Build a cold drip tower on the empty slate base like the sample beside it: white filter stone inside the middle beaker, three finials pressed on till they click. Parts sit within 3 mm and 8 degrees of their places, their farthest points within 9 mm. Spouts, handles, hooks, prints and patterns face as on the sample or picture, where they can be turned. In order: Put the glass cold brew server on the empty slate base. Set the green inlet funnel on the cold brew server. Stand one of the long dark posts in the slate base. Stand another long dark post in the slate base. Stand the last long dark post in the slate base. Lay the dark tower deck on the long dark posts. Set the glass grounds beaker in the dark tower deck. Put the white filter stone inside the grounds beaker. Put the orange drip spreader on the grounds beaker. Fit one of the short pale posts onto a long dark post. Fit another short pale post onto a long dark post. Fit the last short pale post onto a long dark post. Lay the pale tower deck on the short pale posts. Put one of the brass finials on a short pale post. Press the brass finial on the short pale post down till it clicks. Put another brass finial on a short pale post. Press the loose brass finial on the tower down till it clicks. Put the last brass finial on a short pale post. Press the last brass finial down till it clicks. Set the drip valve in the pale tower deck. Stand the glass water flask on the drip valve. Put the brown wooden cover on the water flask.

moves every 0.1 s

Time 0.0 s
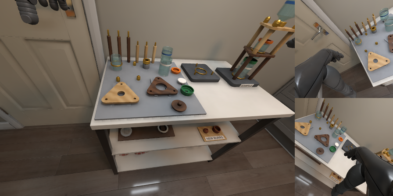C544 R571507290500600500479500598096t515488623i521606624m504606625r487607622l472604602e626501221 L461507309500600500521500402096t515512623i521394624m504394625r487393622l472396602e409496245 E486519

R499499499 L499499499
R500495497 L500495497e501502504
R500487495501500500500e501488495 L500486495501500500500e503501509
R500477494502500500500e501476492 L500475494502500500500e505496510
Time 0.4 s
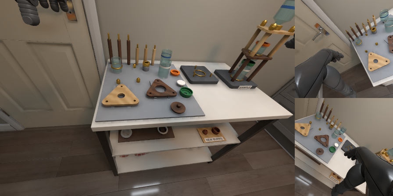C543 R571507291500600501478499598096t515488623i521606624m504606625r487607622l472604602e625502222 L461507310500600501521501402096t515512623i521394624m504394625r487393622l472396602e409500248 E486519

R500471495e500468491 L500469495e508491508
R500470497e499465492 L500470497e511489507
R499475500e499467494 L499476500e510489505
R499479501e500470494 L499481501e507488502
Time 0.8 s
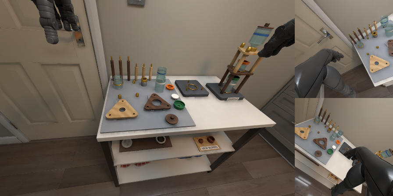C538 R568512300500600501478499597096t515488623i521606624m504606625r487607622l472604602e623504229 L458511318500600501522501403096t515512623i521394624m504394625r487393622l472396602e411511260 E486519

R499481501e501472495 L499483501e506489501
R499481500e501472495 L499482500e507490502
R498481501500500500500e500471496 L498482501500500500500e509491503
R498486502499500500500e501473498 L498488502499500500500e508496504
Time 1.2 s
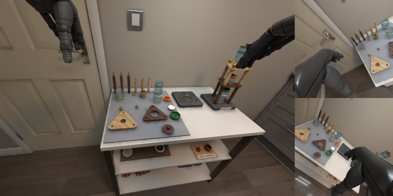C534 R566518310500600501477499597096t515488623i521606624m504606625r487607622l472604602e622506236 L456517327500600501523501403096t515512623i521394624m504394625r487393622l472396602e411520268 E486519

R498494503e502482501 L498496503e508503506
R499500502 L499502503e505507506
L499503501
R499498499 L499498499500500500500
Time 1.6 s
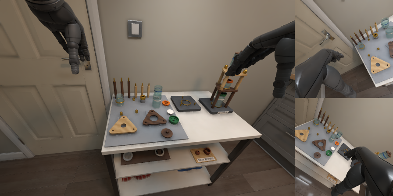C533 R565522314500600500477500597096t515488623i521606624m504606625r487607622l472604602e622506239 L455522331500600500523500403096t515512623i521394624m504394625r487393622l472396602e413526272 E486519

hold
hold
B504500505
B512501518
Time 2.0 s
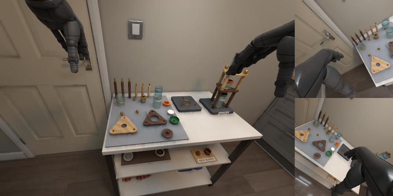C533 R565522314500600501477499597096t515488623i521606624m504606625r487607622l472604602e622506239 L455521331500600500523500403096t515512623i521394624m504394625r487393622l472396602e413526273 E486519

B524503534
B535505549
B544507561
B549508569
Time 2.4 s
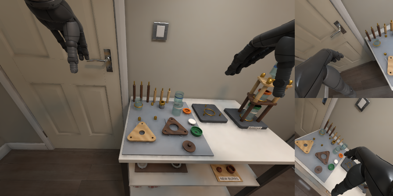C533 R564522314500600500477500597096t515488623i521606624m504606625r487607622l472604602e623505234 L454522331500600500523500403096t515512623i521394624m504394625r487393622l472396602e415526272 E486519

B551508572
B551508571
B547507566
R500497496500500500500 B541506559
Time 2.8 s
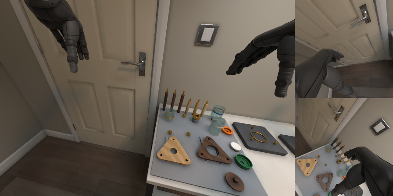C533 R565522313500600500477500597096t515488623i521606624m504606625r487607622l472604602e623505233 L455522330500600500523500403096t515512623i521394624m504394625r487393622l472396602e415525271 E486519

B533505547
B522503531
B511501515
hold
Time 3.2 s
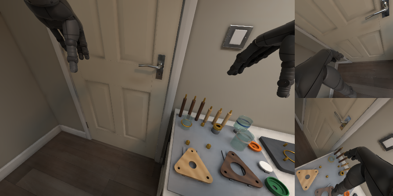C533 R565521313500600499477501597096t515488623i521606624m504606625r487607622l472604602e622505237 L455522330500600500523500403096t515512623i521394624m504394625r487393622l472396602e414525271 E486519

hold
hold
hold
hold
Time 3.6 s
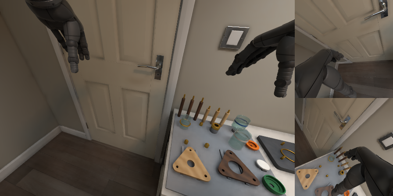C533 R565522314500600500477500597096t515488623i521606624m504606625r487607622l472604602e621506239 L455522331500600500523500403096t515512623i521394624m504394625r487393622l472396602e413526272 E486519

hold
hold
hold
hold
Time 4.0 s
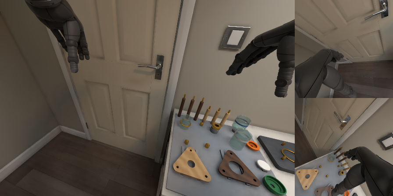C533 R565522313500600500477500597096t515488623i521606624m504606625r487607622l472604602e621506239 L455522330500600500523500403096t515512623i521394624m504394625r487393622l472396602e413526272 E486519

hold
E495500
E476499
E445498
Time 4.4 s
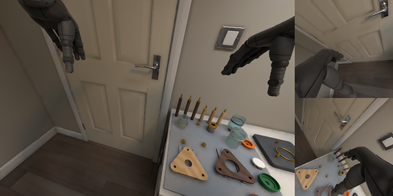C533 R561522316500600500473500596096t515488623i521606624m504606625r487607622l472604602e621506244 L450522328500600500527500404096t515512623i521394624m504394625r487393622l472396602e411526268 E483519

E409497
E380496
E364496
E363496
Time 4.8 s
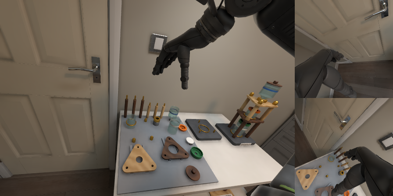C528 R513523334500600500431500573096t515488623i521606624m504606625r487607622l472604602e599507298 L409523293500600500569500427096t515512623i521394624m504394625r487393622l472396602e402527222 E455518

E377496
E405497
E442498
hold
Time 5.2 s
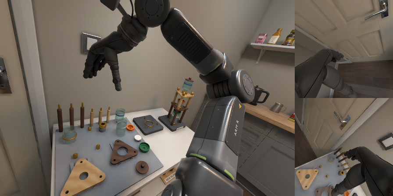C522 R471525331500600500408500540096t515488623i521606624m504606625r487607622l472604602e564509331 L391526253500600500591500459096t515512623i521394624m504394625r487393622l472396602e412530184 E433517

hold
hold
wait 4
Rr500499500
Ri501500500m501500500r500480501l501492504
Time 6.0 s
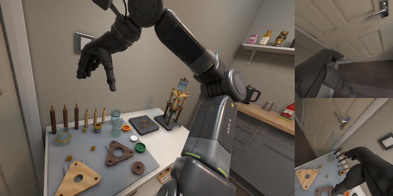C522 R469526330500600500408500538096t515488623i521606624m504606625r487605622l472604602e562510332 L390526251500600500592500461096t515512623i521394624m504394625r487393622l472396602e413530183 E432517

Ri502500500m502500500r501448487l503463506
Ri502500500r502438457l507439486
Rr502459447l506447460
Rl504474456
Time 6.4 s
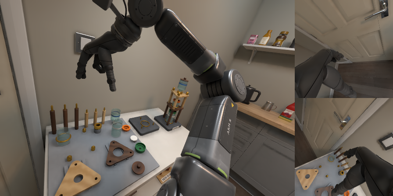C522 R469526330500600500408500538096t515488623i523606624m506606625r489540575l479539579e562510332 L390526251500600500592500461096t515512623i521394624m504394625r487393622l472396602e413530183 E432517

Rr501499488l500497474
Rr500500498l500500492
R501500499t500502501i500494501m500497500r500500497l501501495
R502505504t500508501i500489501m500492500
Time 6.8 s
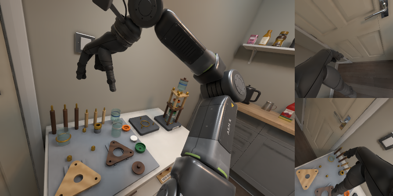C522 R469526330500600500408500538096t515489623i523601625m506605625r490540568l479539561e562510332 L390526251500600500592500461096t515512623i521394624m504394625r487393622l472396602e413530183 E432517

R503513511t500511501i501486501m500488500
R505523519t500512501i501494500m500488500l500500499
R507531526t500505500i500496500m500495500
R508537530t500505500i500497500m500495500
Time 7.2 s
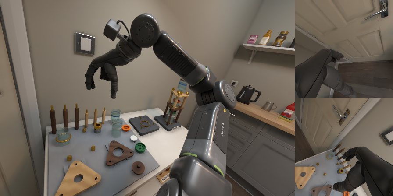C522 R471537340500600499408500538076t515501624i524591626m506593625r490540566l479539560e564519338 L390526251500600500592500461096t515512623i521394624m504394625r487393622l472396602e413530183 E432517

R509539532t500505500i500498500m500498500r500500499
R509540533t500519500i499492500m500491499r500500497l500500498
R509539532t500504500i500499500m500498500r500501500l501500500
R507533527t500496500i500501500m501501500r500500501
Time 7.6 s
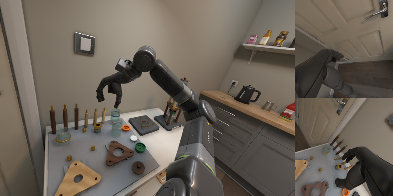C522 R474554353500600499408500538060t515512625i523587626m506587625r490540565l479539559e565542347 L390526251500600500592500461096t515512623i521394624m504394625r487393622l472396602e413530182 E432517

R505525521l500500501e466576520
R504522518e465567512
R506527521e478556502
R509533527e494543495
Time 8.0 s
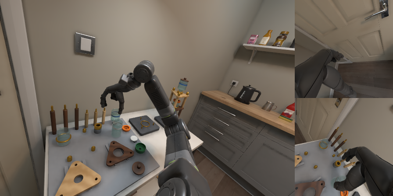C522 R476566363499600499408500538070t515504625i524589626m507590625r490540566l478539560e553571352 L390526251500600500592500461096t515512623i521394624m504394625r487393622l472396602e413530182 E432517

R510539532e502540491
R510540534e503536489
R509538532
R508535529
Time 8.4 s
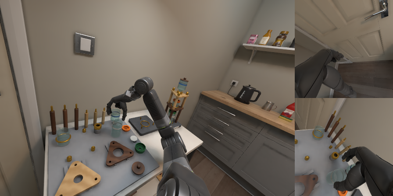C522 R479583377500600499408500538070t515504625i524589626m507590625r490540566l478539560e553587348 L390526251500600500592500461096t515512623i521394624m504394625r487393622l472396602e413530182 E432517

R506526523
R504518515
R502509508
hold
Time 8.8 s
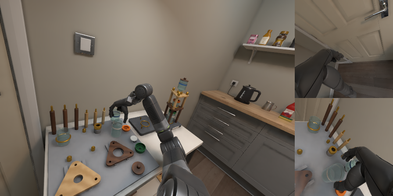C522 R481590383500600499408500538070t515504625i524589626m507590625r490540566l478539560e553592345 L390526251500600500592500461096t515512623i521394624m504394625r487393622l472396602e413530182 E432517

R501499499
hold
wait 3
R500497498
R500496498
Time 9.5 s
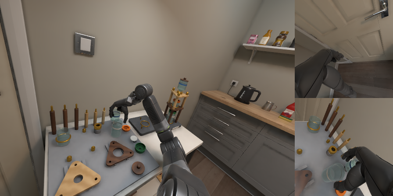C522 R481590383500600500408500539070t515504625i524589626m507590625r490540566l478539560e553592345 L390526251500600500592500461096t515512623i521394624m504394625r487393622l472396602e413530182 E432517

hold
R501498498
hold
R501499499
R501504499
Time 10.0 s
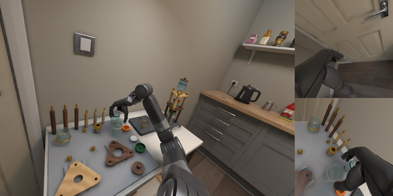C522 R481590383500600500408500538070t515504625i524589626m507590625r490540566l478539560e553592345 L390526251500600500592500461096t515512623i521394624m504394625r487393622l472396602e413530182 E432517

R501510499
R500515499
R500518500501501500500
R500516500
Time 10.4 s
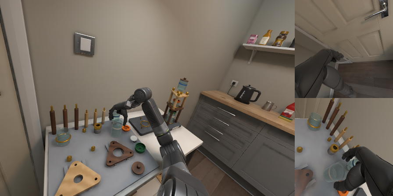C522 R481596383500600500408500539070t515504625i524589626m507590625r490540566l478539560e553597343 L390526251500600500592500461096t515512623i521394624m504394625r487393622l472396602e413530182 E432517

R501511499
R501504499
R500500499
hold
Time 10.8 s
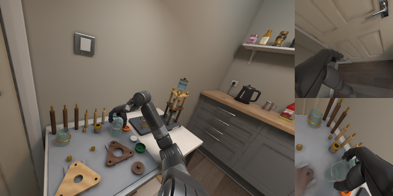C522 R481599383500600500408500539070t515504625i524589626m507590625r490540566l478539560e554599342 L390526251500600500592500461096t515512623i521394624m504394625r487393622l472396602e413530182 E432517

hold
Rt500501500i500499500m500498500
Rt500504500i500496500m500495500
hold
Ri500496500m500495500
Rt500503500i500496500m500495500
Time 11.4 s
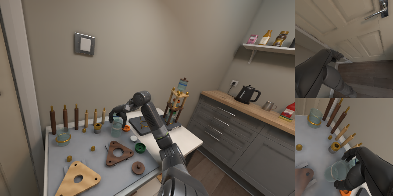C522 R481599383500600500408500539062t515508625i524585626m507585625r490540566l478539560e554599342 L390526251500600500592500461096t515512623i521394624m504394625r487393622l472396602e413530182 E432517

Rt500503500i500496500m500495500
Rt500503500i500495500m500495500
Rt500504500i500495500m500495500
Rt500499500i500495500m499500500
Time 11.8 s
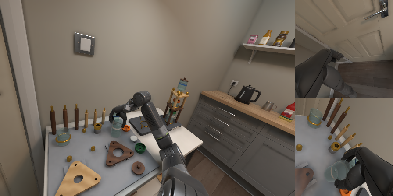C522 R481599383500600500408500539054t515510625i524579626m507579625r490540566l478539560e554599342 L390526251500600500592500461096t515512623i521394624m504394625r487393622l472396602e413530182 E432517

Ri500499500m499500500
Rt500506499i500498499m500497499r500500499l500500499
Rt500515499i500495499m500493499r500500497l501500497
R501498499t501519498i499492499m500492498
R501490499t501517498r500500497l501501497
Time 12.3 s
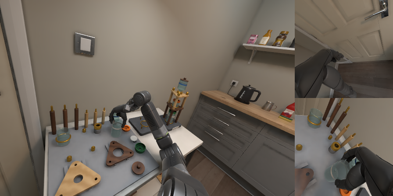C522 R481599383500600500408500539052t515512624i524578625m506578625r490540564l479539557e554599342 L390526251500600500592500461096t515512623i521394624m504394625r487393622l472396602e413530182 E432517

R503480500t501518498i499490499m500490498r500500497l501500498
R512470508r500500497l500500498
R523467517r500500497l500500498
R534472525r500500497l500500498
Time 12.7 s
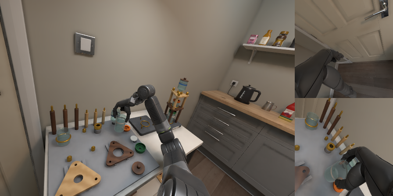C522 R486589387500600500408500539051t515512625i524578625m506578625r490540560l479540555e554592345 L390526251500600500592500461096t515512623i521394624m504394625r487393622l472396602e413530182 E432517

R541481531
R544490534r500501498l500501498
R545495535
R545500534
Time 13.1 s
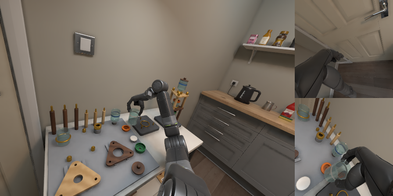C522 R503585401500600500408500539051t515512625i524577625m506577625r490540558l478541552e556588346 L390526251500600500592500461096t515512623i521394624m504394625r487393622l472396602e413530182 E432517

R545504534r500501499l500501499
R541508531
R536511528
R525513519t502518498r499501499
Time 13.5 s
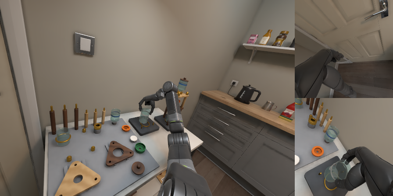C522 R520588414499600500408500539051t515512625i524577625m506577625r490541557l478542551e558583347 L390526251500600500592500461096t515512623i521394624m504394625r487393622l472396602e412530182 E432517

R514512510
R505507502
Rr500502499
hold
